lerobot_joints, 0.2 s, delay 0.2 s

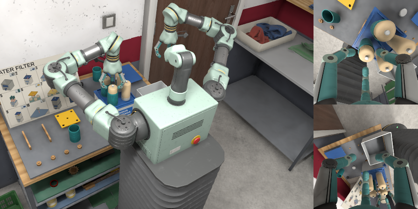R joints 112 52 -90 106 -119 130 58, 451 -286 1158, 0 0 -100, -64 77 0, 54, tips 0 -35 147, 30 17 146, -30 17 146. L joints 97 20 -80 106 -124 125 16, 436 39 1094, 0 0 -100, 88 -47 0, 58, tips 0 37 147, 32 -18 146, -31 -19 146. Torso joints 406. Base. Camera -574 601 2065, 56 -47 -68, -56 -82 11
{"right_j1.pos": 112.2, "right_j2.pos": 52.5, "right_j3.pos": -89.7, "right_j4.pos": 105.6, "right_j5.pos": -119.0, "right_j6.pos": 129.9, "right_j7.pos": 58.3, "right_grip.pos": 38, "right_thumb_x.pos": 0.0, "right_thumb_y.pos": -34.7, "right_thumb_z.pos": 146.8, "right_index_x.pos": 30.1, "right_index_y.pos": 17.3, "right_index_z.pos": 146.2, "right_middle_x.pos": -30.2, "right_middle_y.pos": 17.3, "right_middle_z.pos": 146.4, "left_j1.pos": 96.9, "left_j2.pos": 19.8, "left_j3.pos": -79.7, "left_j4.pos": 106.2, "left_j5.pos": -123.9, "left_j6.pos": 124.6, "left_j7.pos": 16.1, "left_grip.pos": 41, "left_thumb_x.pos": 0.0, "left_thumb_y.pos": 37.3, "left_thumb_z.pos": 146.6, "left_index_x.pos": 32.1, "left_index_y.pos": -18.3, "left_index_z.pos": 146.3, "left_middle_x.pos": -31.3, "left_middle_y.pos": -18.6, "left_middle_z.pos": 146.2, "t1.pos": 405.8, "forward.pos": 0.0, "left.pos": 0.0, "turn_left.pos": 0.0}

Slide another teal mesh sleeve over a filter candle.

{"right_j1.pos": 112.2, "right_j2.pos": 52.3, "right_j3.pos": -89.7, "right_j4.pos": 105.5, "right_j5.pos": -119.0, "right_j6.pos": 129.9, "right_j7.pos": 58.3, "right_grip.pos": 38, "right_thumb_x.pos": 0.0, "right_thumb_y.pos": -34.4, "right_thumb_z.pos": 146.7, "right_index_x.pos": 29.9, "right_index_y.pos": 17.3, "right_index_z.pos": 146.2, "right_middle_x.pos": -30.2, "right_middle_y.pos": 17.7, "right_middle_z.pos": 146.3, "left_j1.pos": 96.5, "left_j2.pos": 31.1, "left_j3.pos": -80.7, "left_j4.pos": 112.5, "left_j5.pos": -123.0, "left_j6.pos": 123.3, "left_j7.pos": 12.2, "left_grip.pos": 45, "left_thumb_x.pos": 0.0, "left_thumb_y.pos": 40.6, "left_thumb_z.pos": 146.6, "left_index_x.pos": 34.7, "left_index_y.pos": -20.0, "left_index_z.pos": 146.3, "left_middle_x.pos": -34.6, "left_middle_y.pos": -20.2, "left_middle_z.pos": 146.2, "t1.pos": 405.7, "forward.pos": -0.1, "left.pos": 0.0, "turn_left.pos": 0.0}
